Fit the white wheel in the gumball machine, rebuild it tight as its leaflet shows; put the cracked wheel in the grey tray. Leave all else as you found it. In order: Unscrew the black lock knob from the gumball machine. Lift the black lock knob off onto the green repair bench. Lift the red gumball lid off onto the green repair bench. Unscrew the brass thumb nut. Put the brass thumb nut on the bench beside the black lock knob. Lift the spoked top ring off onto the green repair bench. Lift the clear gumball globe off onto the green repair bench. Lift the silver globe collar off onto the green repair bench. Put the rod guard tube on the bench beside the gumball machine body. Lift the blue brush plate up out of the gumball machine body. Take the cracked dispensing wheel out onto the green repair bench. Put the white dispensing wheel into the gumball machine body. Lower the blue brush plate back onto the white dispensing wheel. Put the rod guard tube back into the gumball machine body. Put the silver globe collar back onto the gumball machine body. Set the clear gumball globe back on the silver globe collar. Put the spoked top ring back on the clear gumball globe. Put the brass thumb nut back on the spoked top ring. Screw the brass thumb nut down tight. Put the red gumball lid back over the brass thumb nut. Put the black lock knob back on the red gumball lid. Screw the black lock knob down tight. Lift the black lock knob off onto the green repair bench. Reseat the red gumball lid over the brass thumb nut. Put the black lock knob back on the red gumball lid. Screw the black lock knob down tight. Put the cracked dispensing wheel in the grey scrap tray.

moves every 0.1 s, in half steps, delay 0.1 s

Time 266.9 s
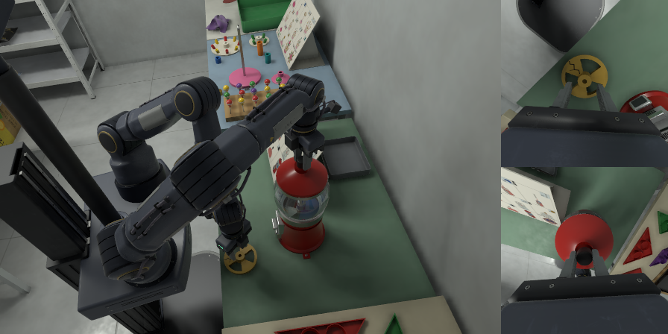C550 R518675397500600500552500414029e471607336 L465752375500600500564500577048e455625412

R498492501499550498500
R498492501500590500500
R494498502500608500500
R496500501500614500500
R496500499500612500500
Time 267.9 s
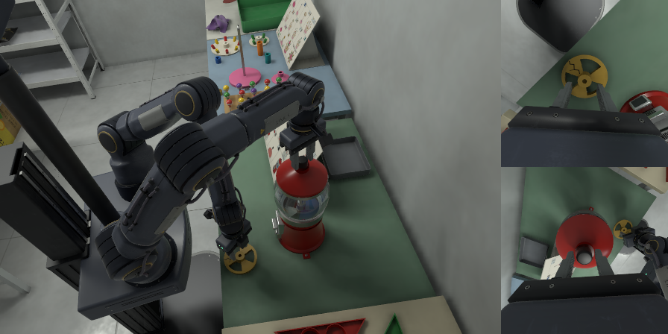C550 R518674397500600500408500461040e463601342 L465752375500600500564500577048e455625412

R498498501498612501500
R496498501500614500500
R496498501499612498500
R498500501499612498500
R498500501500610500500
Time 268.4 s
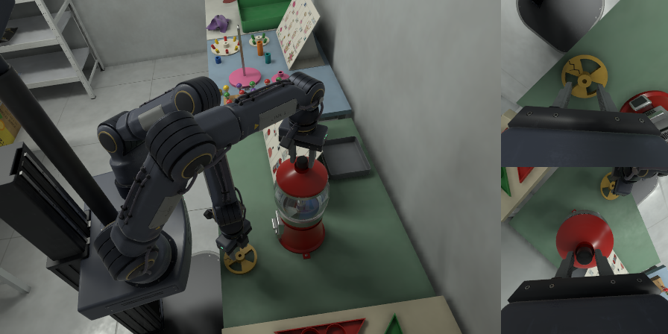C550 R518674397500600499421501561040e459599348 L465752375500600500564500577048e455625412

R498498501500610500500
R496498501500612500500
R496500501500612500500
R497500499500612500500
R498498501499612498500
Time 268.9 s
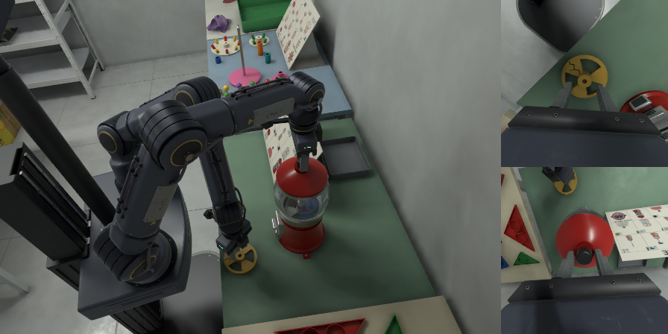C550 R518675397500600500502500600040e457597352 L465752375500600500564500577048e455625412

R496498501499614498500
R496498501499610498500
R498498501500612500500
R498500501502610499500
R498500501499612498500
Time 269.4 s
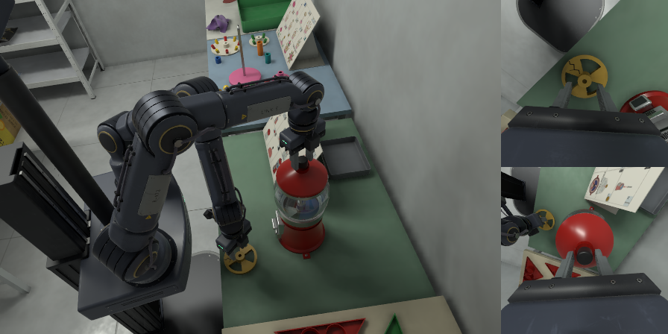C550 R518675397500600500592501539040e452597359 L465752375500600500564500577048e455625412

R497498499499612498500
R498498501500612500500
R498500501500604500479
R498500501500564500500
R496498501499514498500
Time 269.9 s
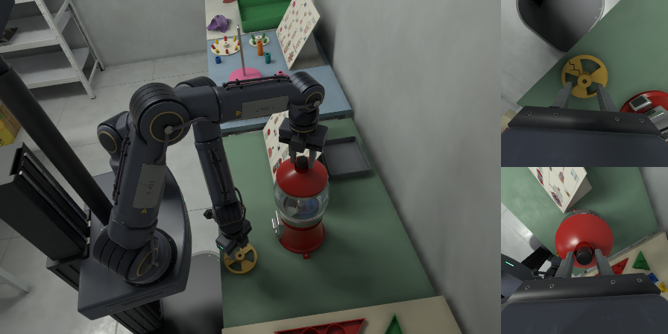C550 R518675397500600500584500445040e448597366 L465752375500600500564500577048e455625412

R497498499499456498500
R497498499500412500500
R497498499500392500500
R497498499500386500500
R497496499500388500500
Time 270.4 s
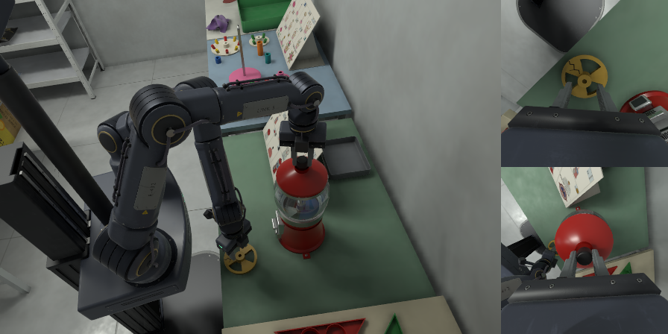C550 R518675397500600500600500504028e451596360 L465752375500600500564500577048e455625412

R497496499500390500500
R497496499500390500500
R498496501498388501500
R498496501498388501500
R498496501498390501500
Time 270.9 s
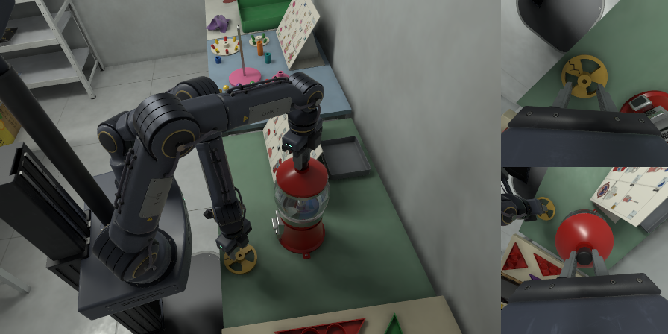C550 R518675397500600500547500588028e455597353 L465752375500600500564500577048e455625412

R498496501498388501500
R498496501498388501500
R498494501498388501500
R498494501498388501500
R498494501500390500500
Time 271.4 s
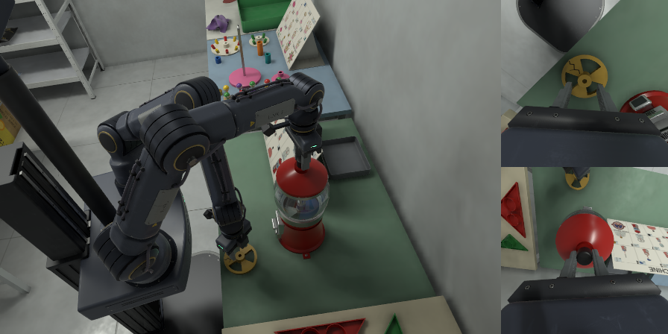C550 R518675397500600500447500585028e459599348 L465752375500600500564500577048e455625412

R498494501500388500500
R498494501500388500500
R498494501500388500500
R498494501500388500500
R498494501500388500500
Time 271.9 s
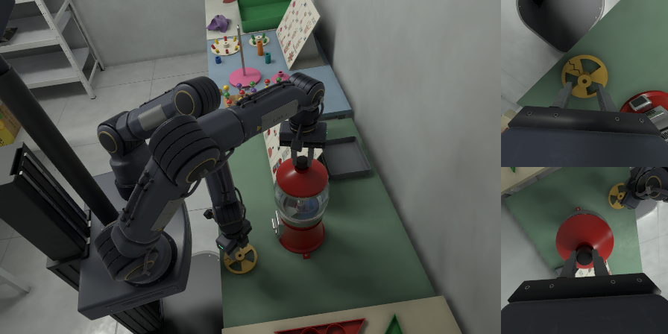C550 R518675397500600500400500497028e463601343 L465752375500600500564500577048e455625412

R498494501500386500500
R498492501500390500500
R496492501500388500500
R496492501500388500500
R496492501500386500500
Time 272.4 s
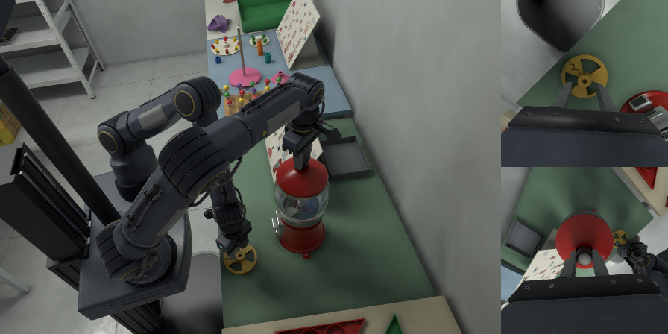C550 R518675397500600500452500412028e467604339 L465752375500600500564500577048e455625412

R496492501500386500500
R496492501500388500500
R496492501500398500500
R496492501500436500500
R497492499500476500500
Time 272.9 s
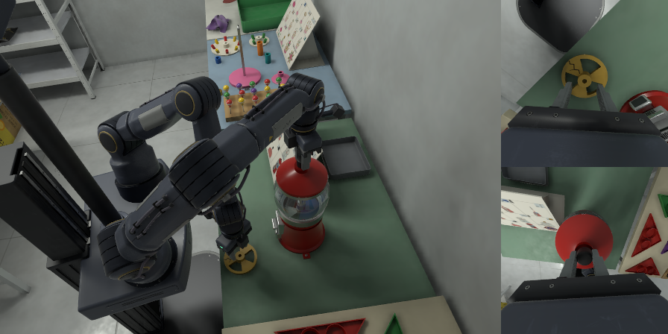C550 R518675397500600500547500412028e470607335 L465752375500600500564500577048e455625412

hold
hold
R496498501500500500500
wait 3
R497496499500502500512
R497492499500510500500
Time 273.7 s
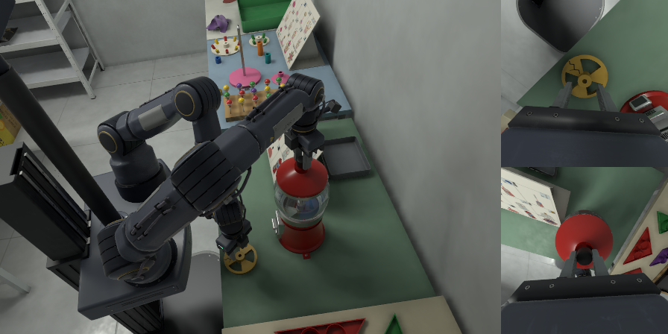C550 R518675397500600500551500414028e471607335 L465752375500600500564500577048e455625412

R497492499500546500500
R496494501500584500500
R496500501500600500500
R498500501500604500500
R498498501500604500500
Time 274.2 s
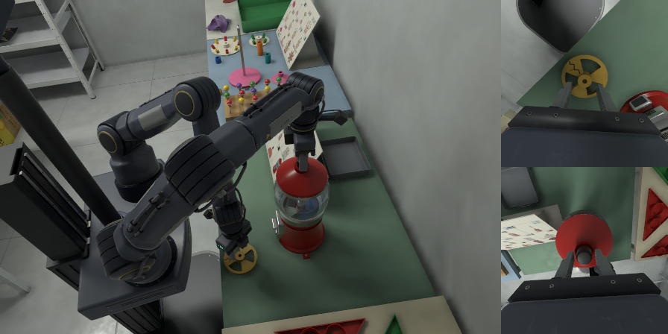C550 R518674397500600500482500402040e468604338 L465752375500600500564500577048e455625412

R496498501500604500500
R496500501500604500500
R498500501498606501500
R498500501498606501500
R496500501500606500500
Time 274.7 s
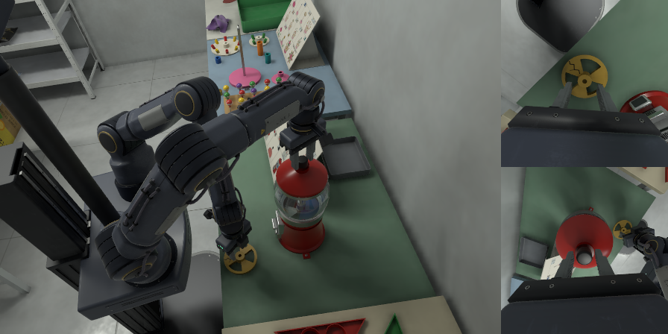C550 R518674397500600500408499461040e464601342 L465752375500600500564500577048e455625412

R496498501499604498500
R498498501499602498500
R498498501500604500500
R498498501500604500500
R498500501500604500500
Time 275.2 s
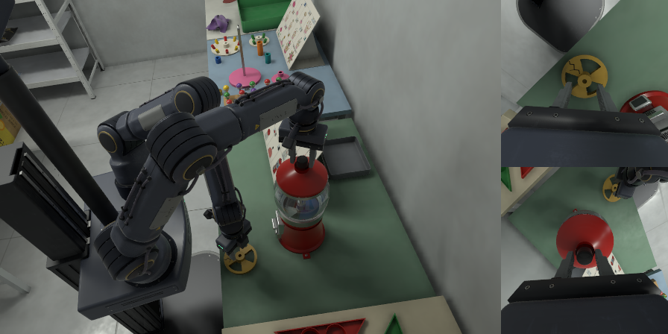C550 R518674397500600500416500554040e461599346 L465752375500600500564500577048e455625412

R496500501500606500500
R496500501500606500500
R496498501499602498500
R498498501499604498500
R498500501500596500478
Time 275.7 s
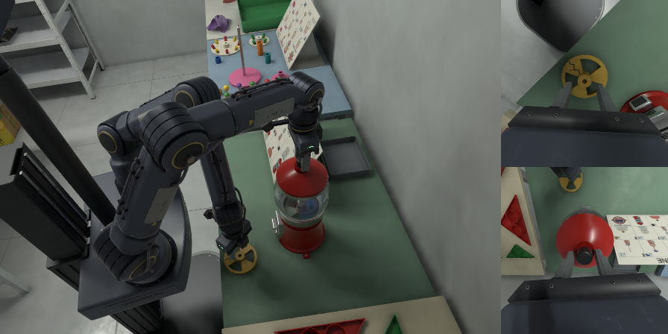C550 R518674397500600500499500600040e457597351 L465752375500600500564500577048e455625412

R498500501500560500500
R498498501500514500500
R496496501500458500500
R497496499500416500500
R498496501500398500500
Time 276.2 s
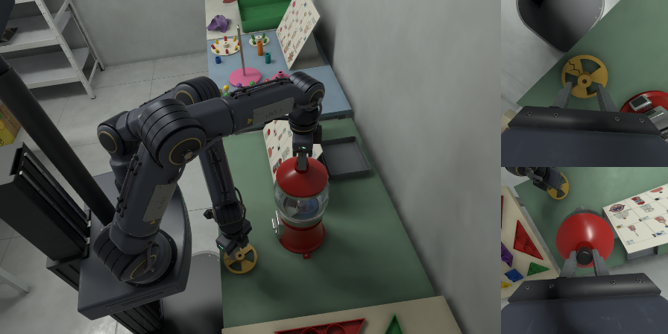C550 R518675397500600500493500600029e457598351 L465752375500600500564500577048e455625412

R498496501500396500500
R498496501500394500500
R497494499500396500500
R497494499500394500500
R497494499500396500500
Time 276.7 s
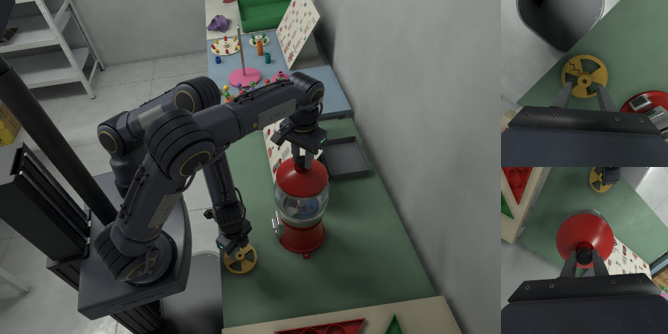C550 R518675397500600500414500550028e461599346 L465752375500600500564500577048e455625412

R497494499500396500500
R497492499500396500500
R497492499500396500500
R497492499498396501500
R497492499498396501500
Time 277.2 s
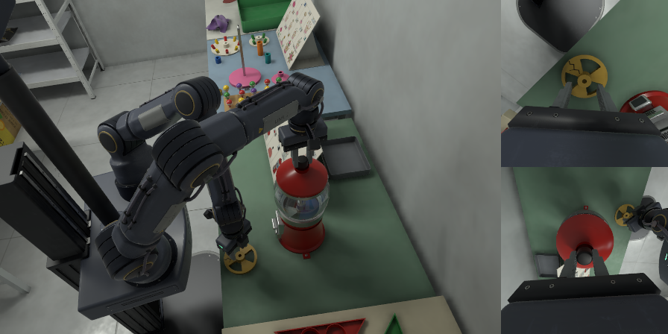C550 R518674397500600500410500455028e464601341 L465752375500600500564500577048e455625412

R498490501498398501500
R498490501498396501500
R497490499498396501500
R497488499498396501500
R498492501498394501500
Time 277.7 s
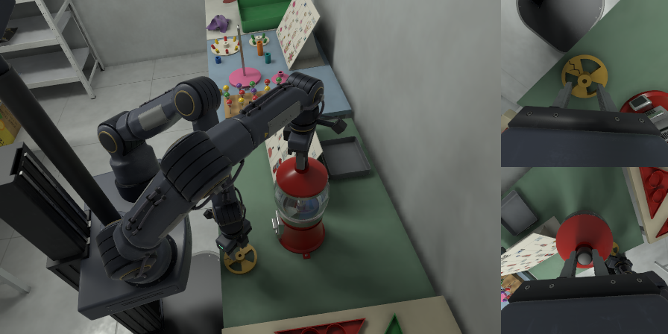C550 R518673397501600500486500401028e468604338 L465752375500600500564500577048e455625412

R498500501501394502500
R496500501501402502500
R496498501500440500500
hold
hold
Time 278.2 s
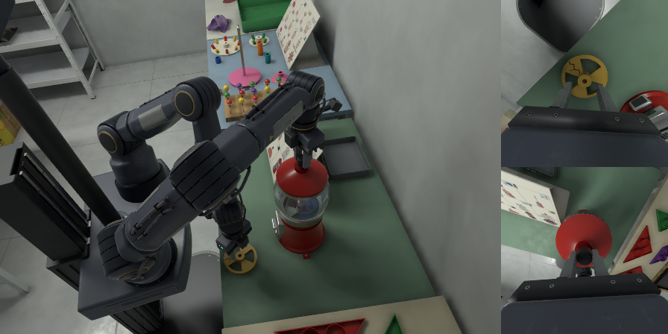C550 R518673397500600500551500414028e470606335 L465752375500600500564500577048e455625412

hold
R498482501 L501480504500496500508
R497464499 L506458504500492500500
R501456491500508500500 L513430506500488500500
R508460479500518500500 L516412510500484500500
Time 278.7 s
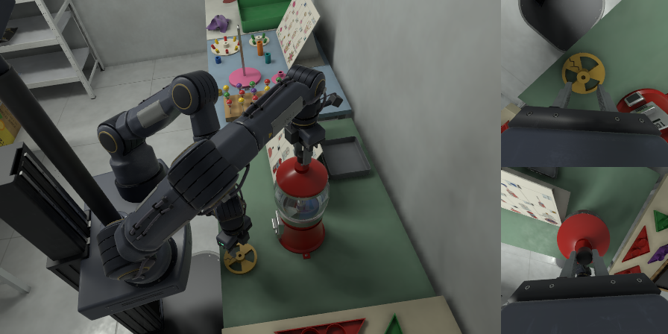C550 R518667396500600500548500413028e469605335 L467744375500600500559500580056e452620417

R517478456500534500500 L521398512500482500500
R526500439500546500500 L521394512500480500500
R533518422500558500500 L520392510500480500500
R538526416499564498500 L520396510500480500500
R538538412497568499500 L523392511500480500500
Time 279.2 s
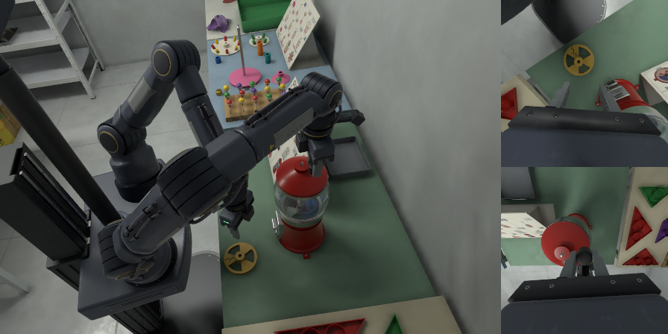C550 R526668379500600500504500400028e467604328 L473715378501600499544500590056e442605430

R535548419500564500500 L521394512501480502500
R531562427500560500500 L521392512501480502500
R527574436499554498500 L523396513500480500500e473480526
R522584451499546498500 L530400515500478500500
R517592461500540500500 L543402522500478500500
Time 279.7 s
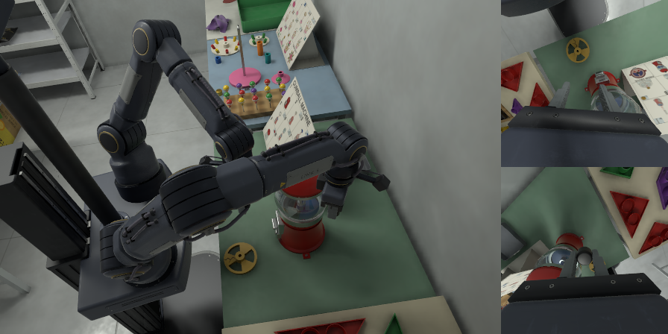C550 R535686360500600500453500412028e469607322 L480687382500600499525501597056e433598437

R510598473500530500500 L555410526500478500500
R506600481499524498500 L565424531500476500500
R504600486499520498500 L577438536500476500500
R503604489500520500500 L587450541502476499500
R503602489500520500500 L592468543502478499500
